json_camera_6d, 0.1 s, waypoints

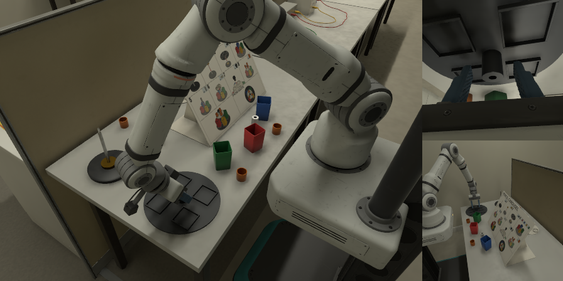R -89 146 836, 32 39 86, -78 -40 48, 56. Base. Camera 703, -1 -75 -66
{"arm": {"position": [-0.089, 0.146, 0.836], "rotation": [-0.534, 0.827, -0.175, -0.782, -0.404, 0.475], "gripper": 0.056}, "base": [0.000, 0.000, 0.000]}

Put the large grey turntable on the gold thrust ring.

{"arm": {"position": [-0.087, 0.153, 0.844], "rotation": [-0.534, 0.828, -0.169, -0.782, -0.408, 0.472], "gripper": 0.056}, "base": [0.000, 0.000, 0.000]}
